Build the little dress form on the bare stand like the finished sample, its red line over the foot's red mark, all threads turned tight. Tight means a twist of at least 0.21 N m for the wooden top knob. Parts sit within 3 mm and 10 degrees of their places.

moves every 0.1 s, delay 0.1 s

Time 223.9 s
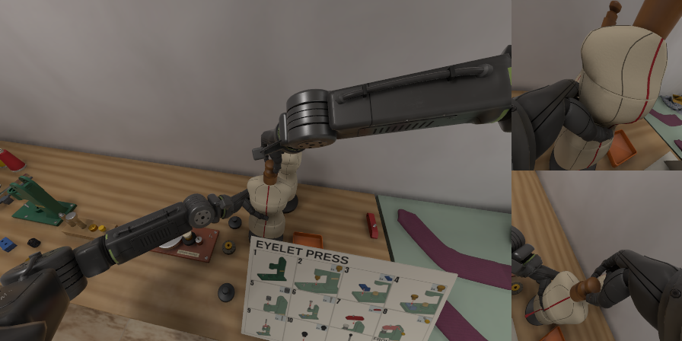C546 R506588341501600502466498594015t510519605i516555606m505538559r491535552l482534546e583522295 L505633340586547479476500403058t512493605i517419607m503426606r489424603l477424591e403605282

Rt503498500i498502500
Rt502496500i499504500
Rt499497500i502503500
Rt492499500i508501500
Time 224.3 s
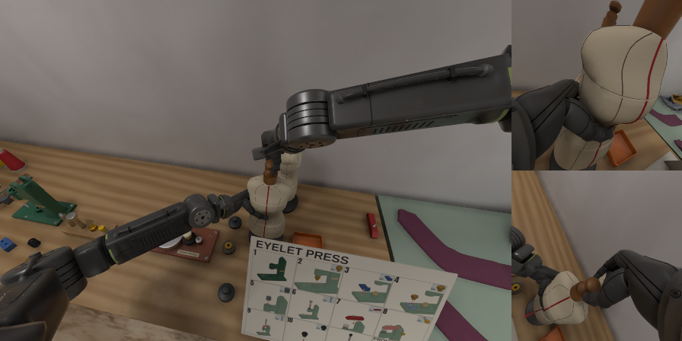C546 R506588341501600502466498594019t514516605i512558606m505538559r491535552l482534546e583522295 L505633340586547479476500403058t512493605i517419607m503426606r489424603l477424591e403605282

Rt486503500i513497500
Rt485507499i514494499
Rt491508499i508493499
Rt500510500i501491499
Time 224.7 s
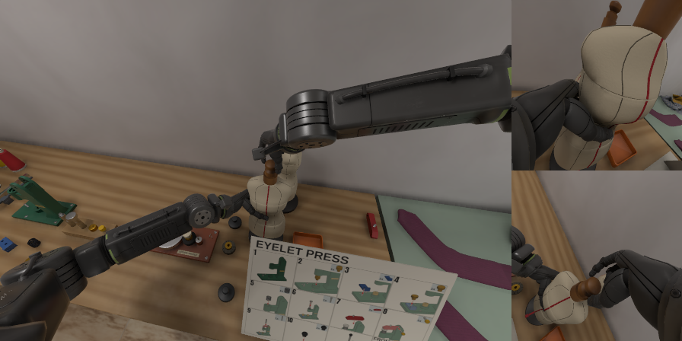C546 R506588341501600502466498594017t502518605i525557606m505538559r491535552l482534546e583522295 L505633340586547479476500403058t512493605i517419607m503426606r489424603l477424591e403605282

Rt507511499i495488498
Rt509512499i493488497
Rt510509499i494491497
Rt511508499i494492497
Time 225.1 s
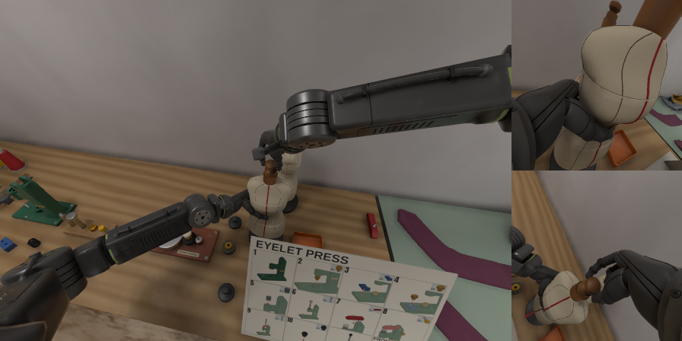C546 R506588341501600502466498594007t500524604i527550605m505538559r491535552l482534546e583522295 L505633340586547479476500403058t512493605i517419607m503426606r489424603l477424591e403605282

Ri493492497
Rt512509498
Rt512510498i493491496
Rt512511497i493491496
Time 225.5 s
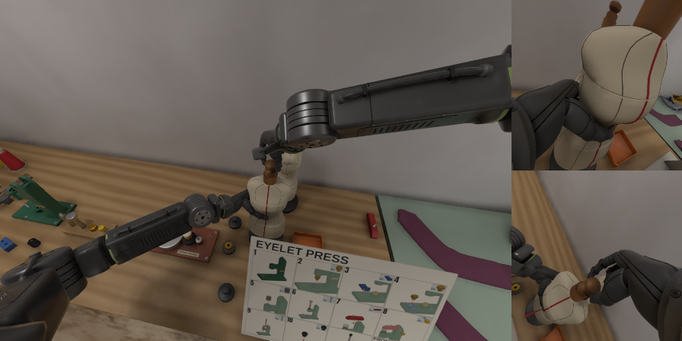C546 R506588341501600502466498594011t503521605i523552606m505538559r491535552l482534546e583522295 L505633340586547479476500403058t512493605i517419607m503426606r489424603l477424591e403605282

Rt512512497i494490496
Ri495489497
Rt508513497
Rt503499500i497501500
